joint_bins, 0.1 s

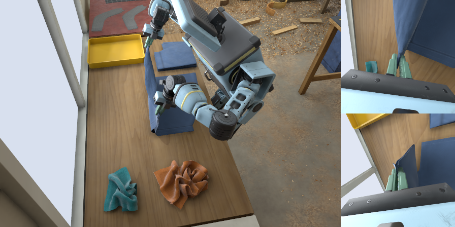R joints 153 71 -90 141 -83 99 -7, 377 -300 271, 40 -11 -91, -88 22 -42, 4. L joints 129 39 -92 123 -105 81 -18, 487 115 166, 40 -10 -91, -88 22 -41, 8. Torso joints 379. Base. Camera 814 970 1198, -28 -60 -75, -91 42 0

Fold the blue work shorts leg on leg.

128 128 128 128 128 128 128 14 128 128 128 128 128 128 128 10 128 128 128 128
